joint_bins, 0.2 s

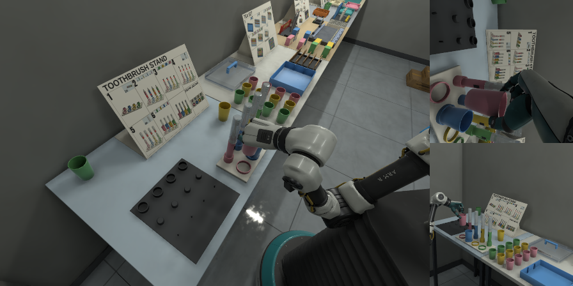R joints 30 -5 118 -52 -99 -28, 432 -360 188, -20 -69 -70, 96 -29 2, 33, tips 15 12 125, 15 75 125, 6 45 63, -10 43 56, -22 42 50. Torso joints 286. Base. Camera 636 36 643, -14 -64 -76, -99 12 8

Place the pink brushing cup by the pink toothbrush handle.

103 129 127 137 149 142 48 128 128 128 128 128 128 128 128 128 128 128 128 128 128 128 128 128 128 128
